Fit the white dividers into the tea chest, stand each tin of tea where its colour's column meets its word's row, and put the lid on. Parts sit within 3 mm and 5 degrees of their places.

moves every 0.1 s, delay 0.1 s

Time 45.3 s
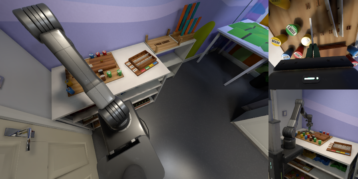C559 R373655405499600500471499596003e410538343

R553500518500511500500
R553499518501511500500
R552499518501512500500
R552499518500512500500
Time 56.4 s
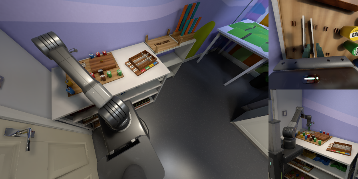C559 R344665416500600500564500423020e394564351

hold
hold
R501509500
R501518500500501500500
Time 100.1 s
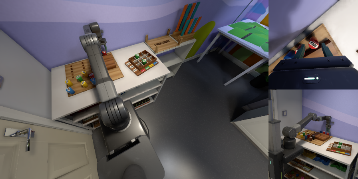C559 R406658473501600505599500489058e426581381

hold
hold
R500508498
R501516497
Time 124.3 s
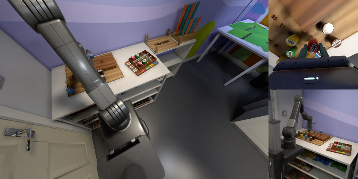C559 R395652392500600500599500488040e422526337

R546479519
R549485521
R550490521
R551493521
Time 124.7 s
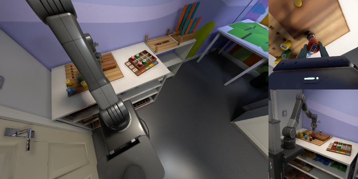C559 R415644401500600499599500488040e434521338

R551496521
R551498522
R550499522
R550499521
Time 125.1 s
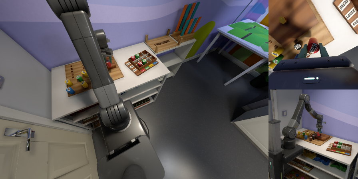C559 R436643410500600500599500488040e444520343

R550499521
R551499521
R551500521
R550499521
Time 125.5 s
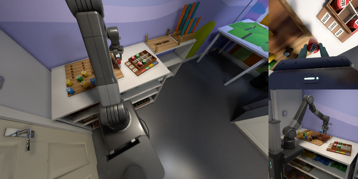C559 R458643420500600499599500488040e454523349

R550499521
R550499521
R550500521
R548500520
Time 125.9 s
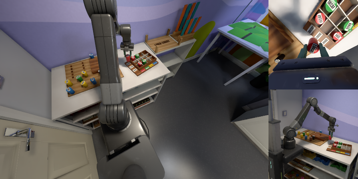C559 R479643430500600499599500488040e464527356

R543502517
R535504514
R521507508
R509509503
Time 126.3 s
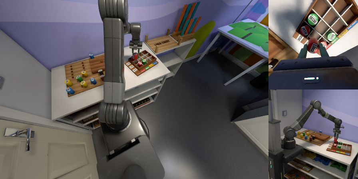C559 R496645437500600499599500488040e473534363

R502506500
hold
hold
hold
hold
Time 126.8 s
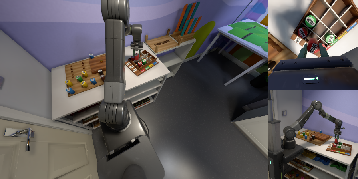C559 R498647438500600500599500488040e475536365

hold
R498498498
hold
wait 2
R499508499
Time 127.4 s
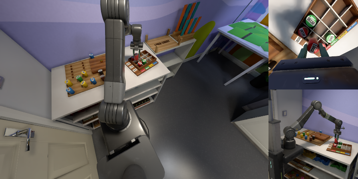C559 R497647438500600500599500488040e474536365

R499517499
R500526499
R500529500
R500528499
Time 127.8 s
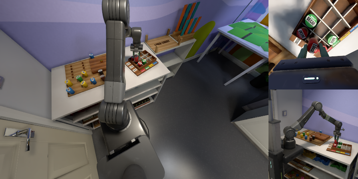C559 R497654438500600500599500488040e475539367

R499521499
R499513498
R499507498500500500518
hold
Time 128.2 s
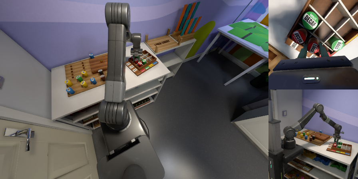C559 R497664438500600500599500488040e475544371

R500500499
hold
hold
hold
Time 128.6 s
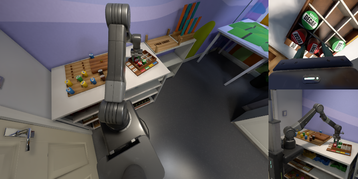C559 R497664438500600499599500488058e475544372

R500491499
R499484498
R496477496
R489475493
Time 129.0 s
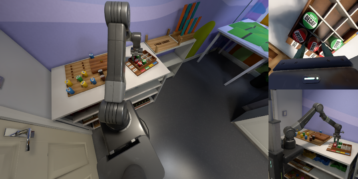C559 R497660437500600500599500488058e475542370

R475480485501499500500
R462489476
R455495471501500500500
R453498470502500500500
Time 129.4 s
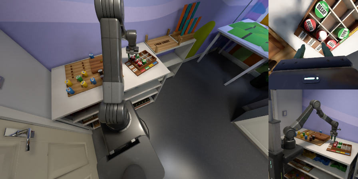C559 R485653430500600501599500489058e469534363

R452500470
R452499470501500500500
R452499470501500500500
R452499469502500500500
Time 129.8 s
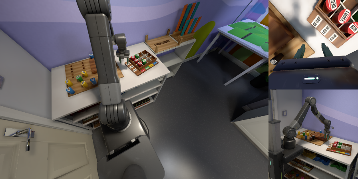C559 R465653418501600503599500489058e459527355

R453499469
R453499470501500500500
R452500470501500500500
R452500470501500500500
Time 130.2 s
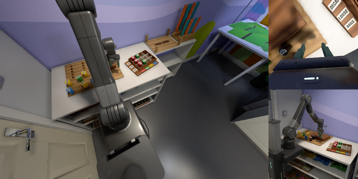C559 R442653403501600506599499489058e445521344

R453499470501500500500
R453499470502500501500
R453499470
R453499471501500500500
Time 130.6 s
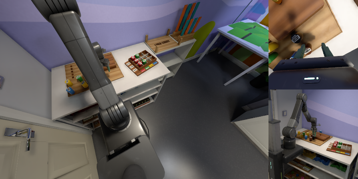C559 R424653392501600508599500489058e438519338

R453500471501500500500
R454500471502500501500
R460503474
R468506478
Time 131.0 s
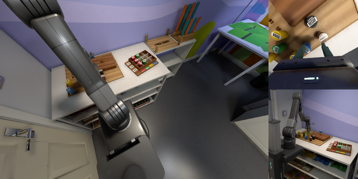C559 R404653380501599510599500489058e428519329

R480510487500500500500
R492510494
R499507498
hold
